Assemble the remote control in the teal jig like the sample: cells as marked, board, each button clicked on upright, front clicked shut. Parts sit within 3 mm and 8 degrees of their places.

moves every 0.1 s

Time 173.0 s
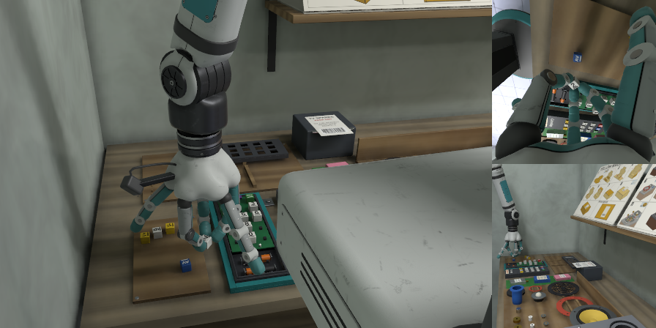C527 R486601390501600502538498592015t500484647i604466636m509512646r491512646l397466637e522448357

R506498511501458500500
R506499511501458500500
R505499511501458500500
R505499511501457500500
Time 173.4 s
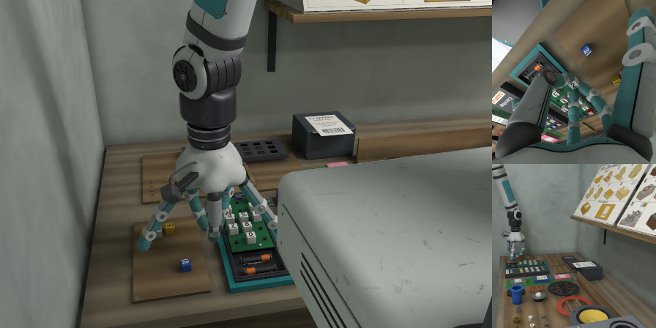C527 R488600395499600503475496597015t500484647i603466637m509512646r491512646l397467638e524448360

R505499511501457500500
R505499511501458501500
R505499511501459501500
R505499510501460501500
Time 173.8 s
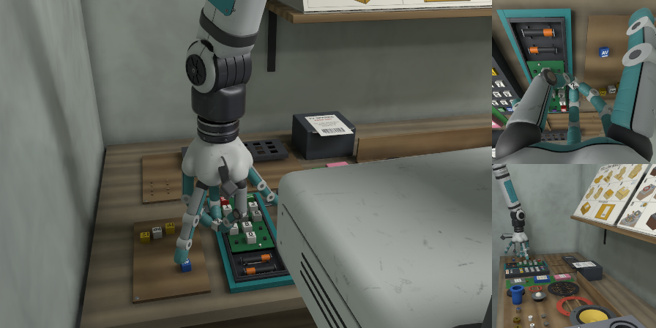C527 R490600400496600503427495568015t500484647i603466637m509512646r491512646l397467638e526448362

R505499509501460501500
R505499510500459500500
R505499511500459500500
R505499511500459501500
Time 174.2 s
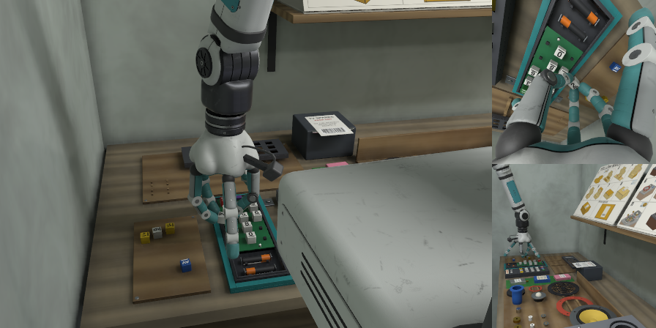C527 R491600405494600500400494504015t500484647i603466637m509512646r491512646l397467638e528449366

R506499510500458501500
R506499511500457501500m500498499r500498499
R505499512500457501500
R505499512500457501500
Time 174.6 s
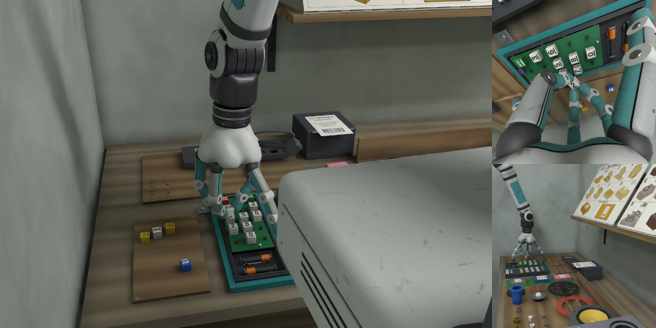C527 R493600410494600496418492443015t500484647i603466637m509512646r491512646l397467638e529451369

R506500512499457501500
R506500513499458501500
R506500515499458501500
R507501516500458500500
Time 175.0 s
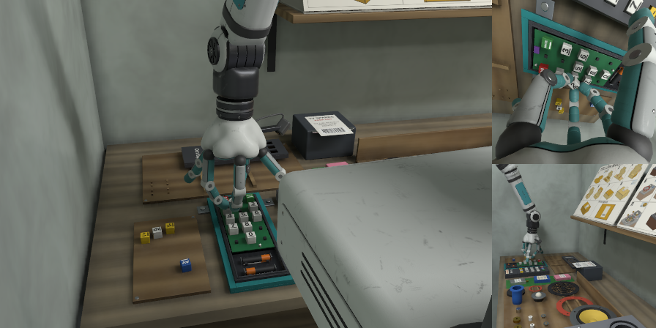C527 R495601416497600491470490405015t500484647i603466637m509512646r491512646l397467638e530455374

R508503518500458500500
R506507514499467500500
R504510508500480500500
R502507503501491500500
